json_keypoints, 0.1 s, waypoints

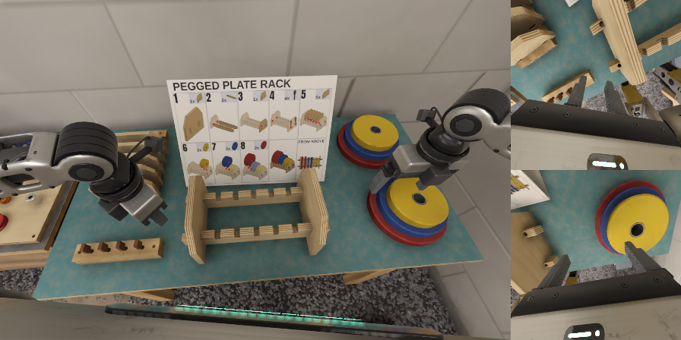R 382 -297 159, 0 0 -100, 15 -99 0, 100. L 278 225 161, 2 -2 -100, -56 -83 1, 34. Base. Head 4 56. Camera 111 5 594, 56 4 -83, 7 -100 0
{"right": {"points": [382.4, -297.9, 278.5, 373.6, -237.9, 158.7, 391.3, -357.0, 158.3]}, "left": {"points": [275.7, 227.7, 280.8, 263.2, 202.8, 161.0, 293.1, 247.6, 160.6]}, "base": [0.0, 0.0, 0.000], "head": [0.069, 0.979]}

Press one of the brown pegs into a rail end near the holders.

{"right": {"points": [383.0, -300.8, 277.8, 374.1, -241.2, 157.9, 391.8, -360.2, 157.8]}, "left": {"points": [264.0, 249.3, 262.2, 246.8, 227.2, 142.4, 286.1, 264.0, 142.1]}, "base": [0.1, -0.2, 0.000], "head": [0.069, 0.977]}
